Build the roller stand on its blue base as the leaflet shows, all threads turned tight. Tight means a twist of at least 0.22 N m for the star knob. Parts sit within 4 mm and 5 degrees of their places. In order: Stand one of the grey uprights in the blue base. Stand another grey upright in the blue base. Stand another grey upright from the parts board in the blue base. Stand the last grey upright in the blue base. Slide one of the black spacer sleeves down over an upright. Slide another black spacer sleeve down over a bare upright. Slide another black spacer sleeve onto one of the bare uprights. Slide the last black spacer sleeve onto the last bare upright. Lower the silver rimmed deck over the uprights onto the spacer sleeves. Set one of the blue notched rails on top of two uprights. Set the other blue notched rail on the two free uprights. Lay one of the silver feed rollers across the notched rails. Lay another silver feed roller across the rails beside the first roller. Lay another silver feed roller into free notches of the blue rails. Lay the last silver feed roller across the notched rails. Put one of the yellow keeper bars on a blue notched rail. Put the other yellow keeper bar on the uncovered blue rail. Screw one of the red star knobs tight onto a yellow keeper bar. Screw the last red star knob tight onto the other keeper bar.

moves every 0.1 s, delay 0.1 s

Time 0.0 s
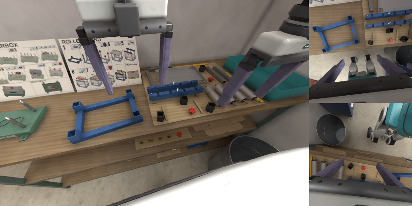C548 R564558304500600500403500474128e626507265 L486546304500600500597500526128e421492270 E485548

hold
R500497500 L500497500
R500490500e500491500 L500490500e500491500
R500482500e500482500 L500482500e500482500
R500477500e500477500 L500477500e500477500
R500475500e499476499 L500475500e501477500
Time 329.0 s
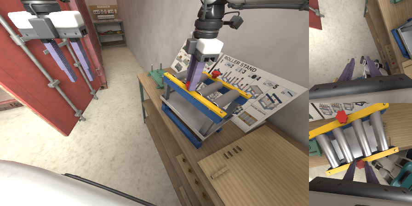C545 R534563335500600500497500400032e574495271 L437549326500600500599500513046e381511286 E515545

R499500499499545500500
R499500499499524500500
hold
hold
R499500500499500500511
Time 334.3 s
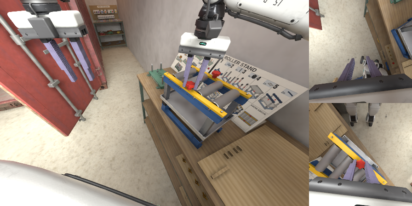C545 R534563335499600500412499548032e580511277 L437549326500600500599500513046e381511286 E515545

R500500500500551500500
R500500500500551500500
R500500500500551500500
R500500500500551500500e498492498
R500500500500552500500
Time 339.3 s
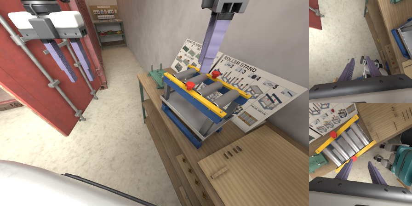C545 R535536325500600500475500403060e574485263 L437549326500600500599500513046e381511286 E515545

R500500500
hold
hold
hold
hold
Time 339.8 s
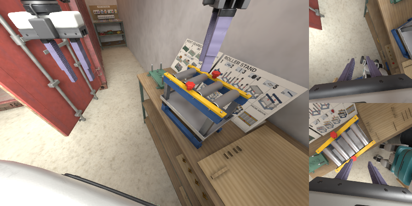C545 R535535325500600499475500403060e574484263 L437549326500600500599500513046e381511286 E515545

hold
hold
hold
hold
hold
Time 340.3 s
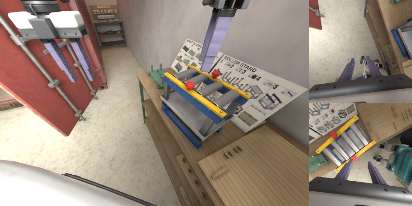C545 R535535325500600499475499403060e574485263 L437549326500600500599500513046e381511286 E515545

done
